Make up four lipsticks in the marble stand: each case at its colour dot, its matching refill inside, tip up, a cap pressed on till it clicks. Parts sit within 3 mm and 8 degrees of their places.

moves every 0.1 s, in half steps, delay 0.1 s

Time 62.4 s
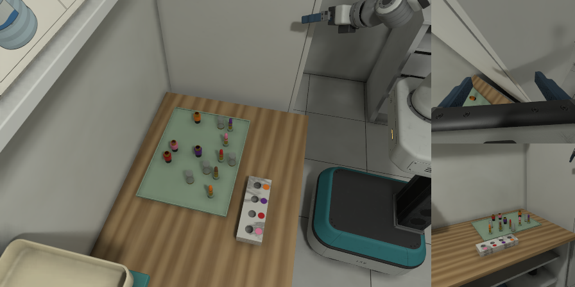C553 R574643470445554563583533545110e676549425

hold
R496500486
R488502467500498498500
R474506441500496498500
R459510419500494498500
R448516408501494496500
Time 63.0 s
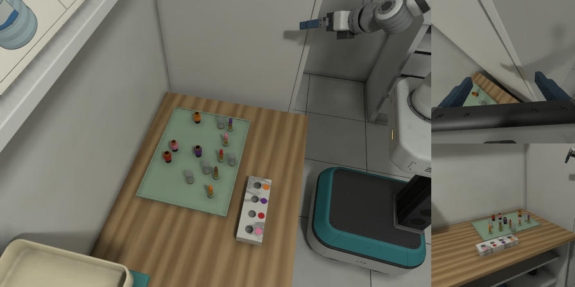C553 R570644462444555562583532546110e674549426

R439524407501494496460
R430532414499494496460
R422540426500494498460
R415546438501488494460
R413552449502478488460
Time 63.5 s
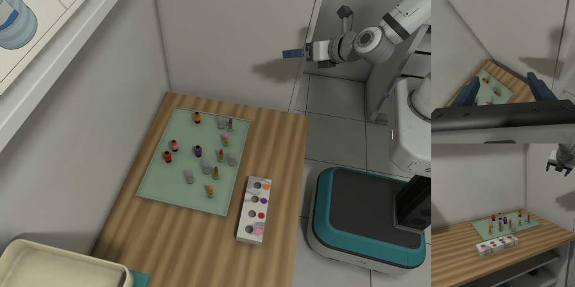C553 R553651440443556560581529550079e652551421

R410556461502474486465
R408560472502476488500
R404564478503478490500
R405564482503480490500
R407564484503482490500
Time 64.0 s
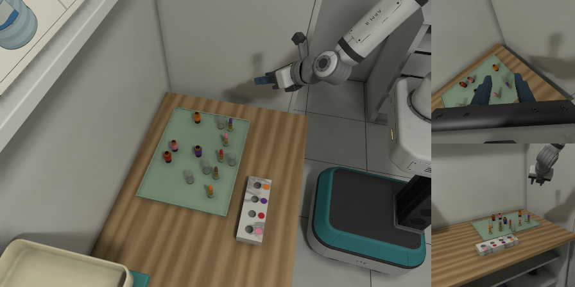C553 R529667431439561550573518566039e627559416

R407564484503482490500
R405564484501482490500
R405562484501482492500
R407562486503482492500
R407564486503482490500
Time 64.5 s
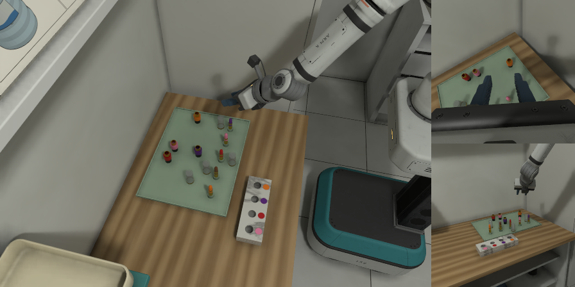C553 R505684427438566542563511577039e605574414

R405564486503482490500
R405562484501482492500
R405562484501482492500
R405562486503482492500
R414558487503482492500
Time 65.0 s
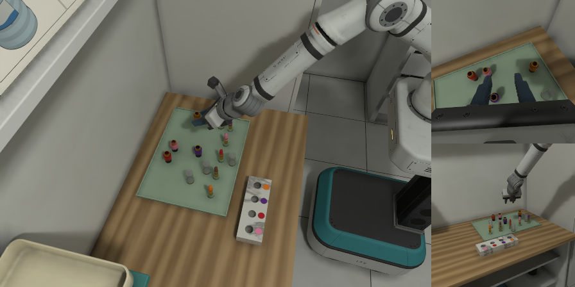C553 R481702422438571534552504586039e587594413

R424550488501484492500
R440536492501488494500
R455524496502492498500
R474512499500494500500
hold
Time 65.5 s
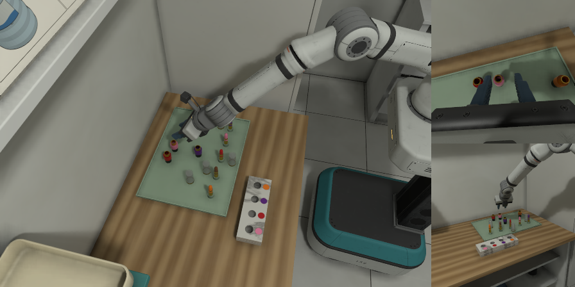C553 R465713420439574529542500591039e577614413

R498498500
R500498500500500500500
hold
hold
hold
R500498500
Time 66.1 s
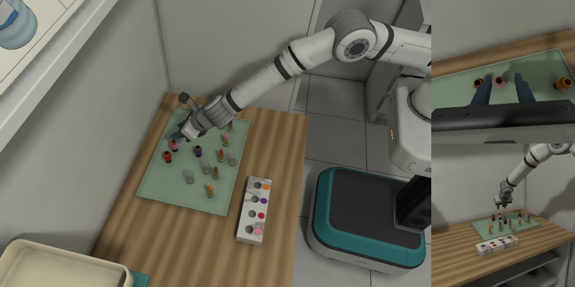C553 R464713420439574528542500591039e576615414

R498502500
R488520500
R480542499
R475560497
R477562497
R486552498
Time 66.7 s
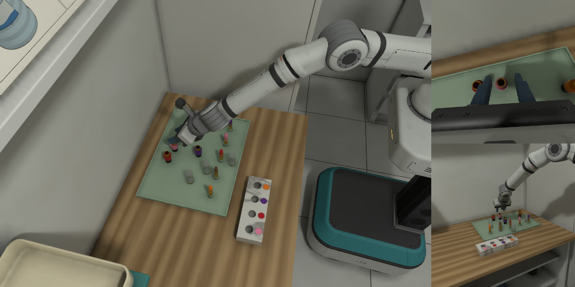C553 R461720419439574528542500591039e573624413

R494538499
R498518500
R500506500
hold
R502500500500500500461
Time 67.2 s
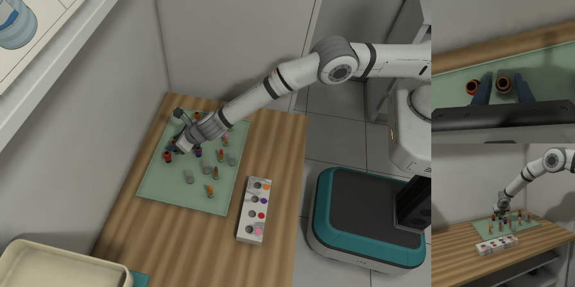C553 R459729419439574528542500591039e572633413

hold
hold
hold
hold
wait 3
R500476500
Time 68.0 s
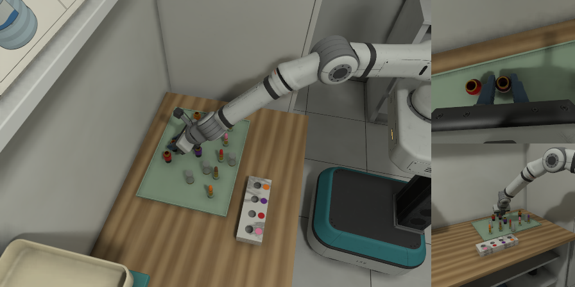C553 R459729419439574528542500591026e572633413

R504450497
R518424484
R534418463500498500500
R554438438500492500500
R570470422500488500500
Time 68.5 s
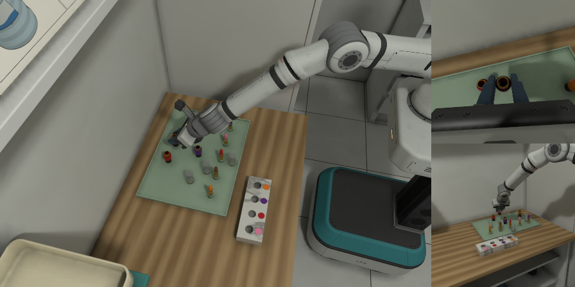C553 R462716416439574527541500591026e575620411

R579496413500486500500
R581504411500486500500
R581506411500488498500
R581504411500488498500
R581506411500488500500
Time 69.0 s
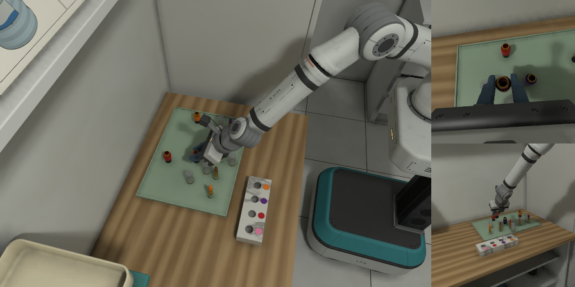C553 R482713394436574520530500595026e584604401

R581506411500488500500
R579506411500488500500
R579506413500488500500
R581506413500488500500
R581504411500488498500
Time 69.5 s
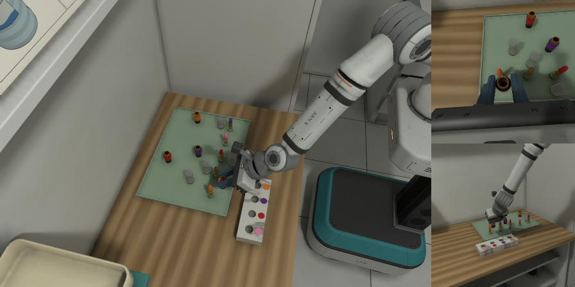C553 R502714371434574513520500598026e593597388

R579504411500488498500
R579506413500488500500
R572506422500488500500
R562504431500490500500
R546502450
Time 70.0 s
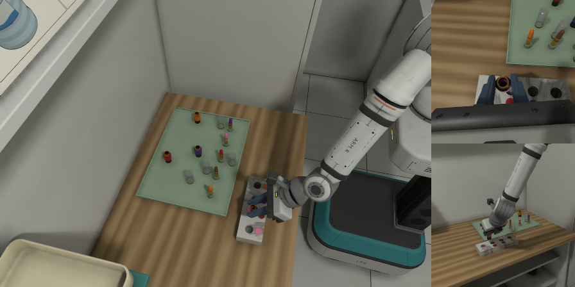C553 R523715349433574507509500600026e603593376

R530502466500496500500
R516500484
R505500495
hold
hold
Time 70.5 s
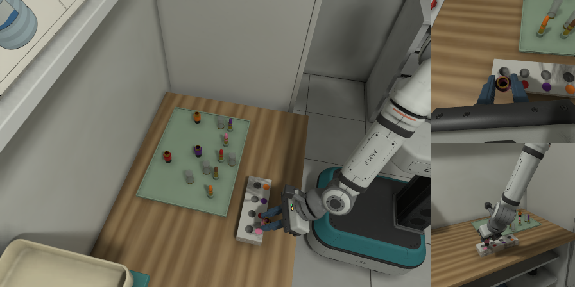C553 R530716341433574504506500600026e607593371

R486500502
R472502504
R460506503
R456508504
R464510505
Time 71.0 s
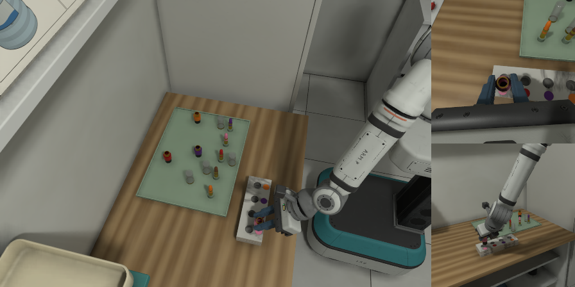C553 R524717341433574504506500600026e605595372

R476512503
R488518502
R494520499
R500522500
R502522500
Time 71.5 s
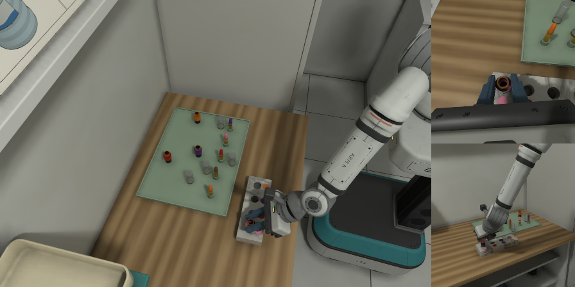C553 R519721342433574504506500600026e601600372

R500520500
R500520500
R500514500
R500510500
hold
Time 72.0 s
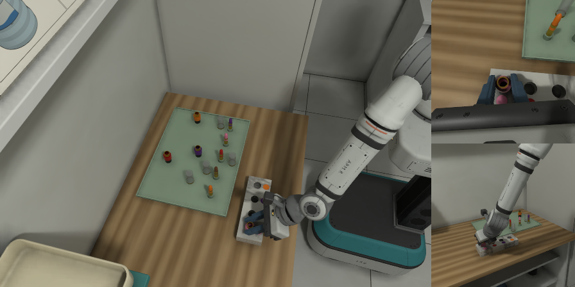C553 R519726342433574504506500600026e599604371

hold
R500500500500500500510
R500500500500500500508
hold
R500500500
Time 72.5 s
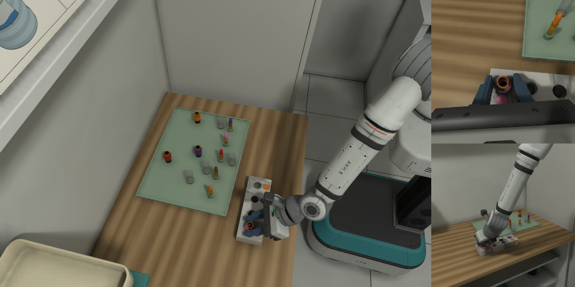C553 R519726342433574504506500600035e599604371

hold
hold
R500478502
R495456507500500500505
R479438523
R459438544500502500500
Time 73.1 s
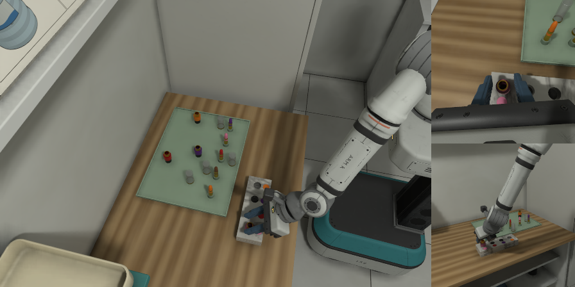C553 R519722342433574504506500600037e600601372

R440458564500504500500
R427484576500506500500
R422504581500508500500
R422508581500508500500
R424508581500506500500
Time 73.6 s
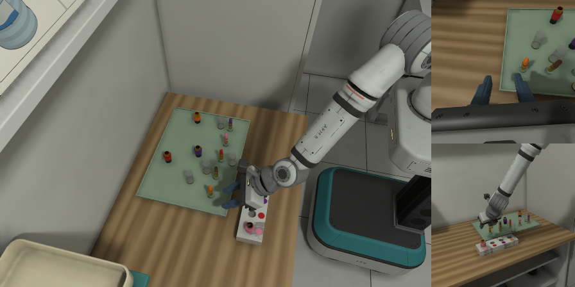C553 R503714358433574507510500600039e595598384

R422506581500506500500
R422508581500506500500
R422508581500506500500
R422508581500506500500
R422506581500506500500
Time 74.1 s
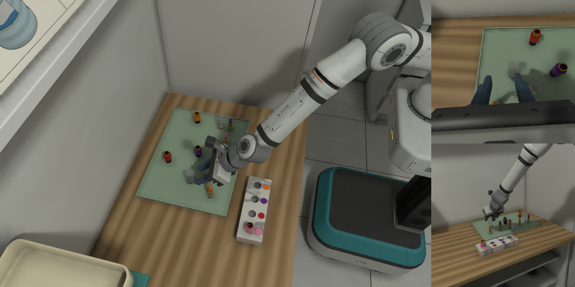C553 R481717381434574511516500599039e584606395

R424506581500506502500
R426506578500506502500
R433506571500506500500
R441504560500504500500
R457502544
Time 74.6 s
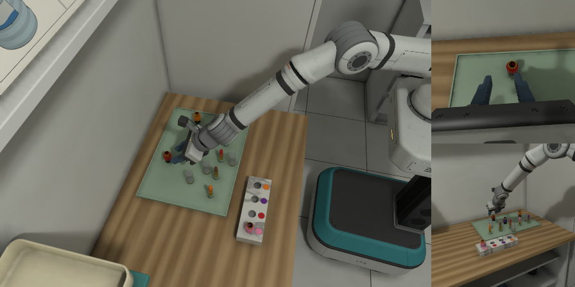C553 R463719401435575514521500598039e576619407

R472502530502502500500
R486500514
hold
hold
hold
R492510501
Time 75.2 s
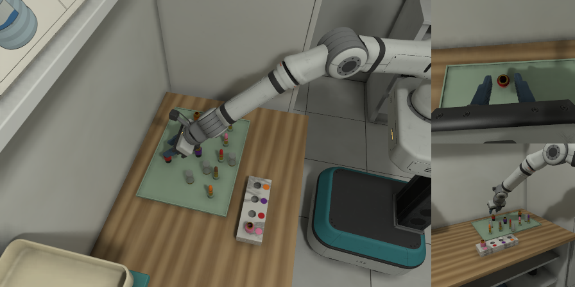C553 R457719406435575515522500598039e574625410

R484522502
R482536504
R486538502
R494534501
R498526500
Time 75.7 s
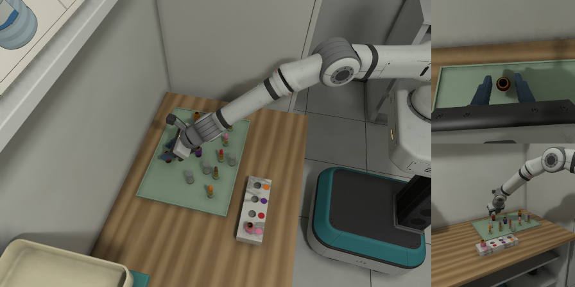C553 R454725407435575515522500597039e572633411

R498512500498500502500
hold
hold
R502500500500500500461
hold
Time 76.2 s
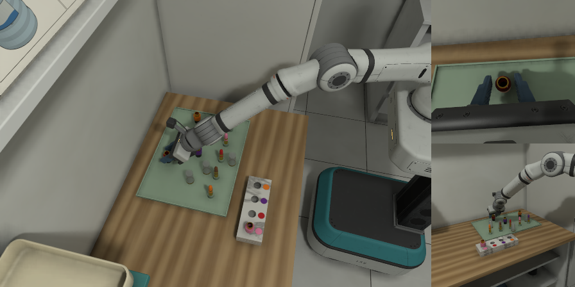C553 R454729407435574515522500597039e571636411

hold
R500498500
hold
hold
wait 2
R500478500
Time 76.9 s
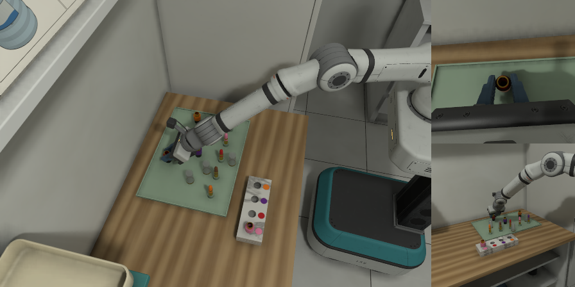C553 R454729407435574515522500597026e571636411

R504456497
R515430490
R532424480
R556438464500498500500
R578466451502494500500
